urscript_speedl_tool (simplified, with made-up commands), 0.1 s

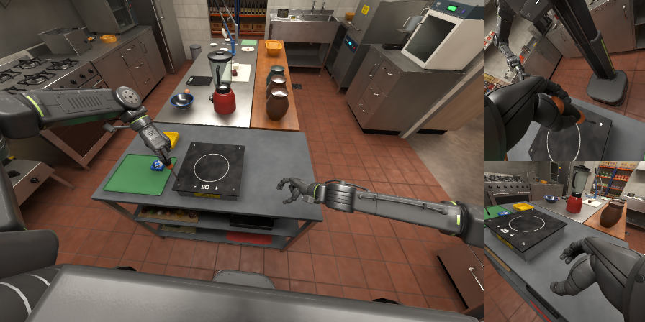R 152 547 275, -52 85 -8, -15 -1 99, 44, tips 12 11 104, 20 67 105, 5 68 105, -8 34 55, -18 33 50. L -282 443 364, 0 100 0, -77 0 63, 24, tips 12 -20 104, 21 -54 105, 5 -58 105, -9 -36 47, -18 -35 43. Base. Head 6 52. Camera 720, 0 78 62, 100 0 0

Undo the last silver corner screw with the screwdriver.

right: speedl(in_tool([0.000, 0.000, 0.000, 0.00, 0.00, 0.00]), a=5)
right: rq_move(115)
right: set_thumb([0.000, 0.000, 0.000])
right: set_index([0.000, 0.000, 0.000])
right: set_middle([0.000, 0.000, 0.000])
right: set_ring([0.000, 0.000, 0.000])
right: set_little([0.000, 0.000, 0.000])
left: speedl(in_tool([0.017, 0.007, 0.046, 0.00, 0.00, 0.00]), a=5)
left: rq_move(226)
left: set_thumb([0.000, 0.000, 0.000])
left: set_index([0.000, 0.000, 0.000])
left: set_middle([0.000, 0.000, 0.000])
left: set_ring([0.000, 0.000, 0.000])
left: set_little([0.000, 0.000, 0.000])
set_base([0.000, 0.000, 0.00])
set_head([0.00, 0.00])
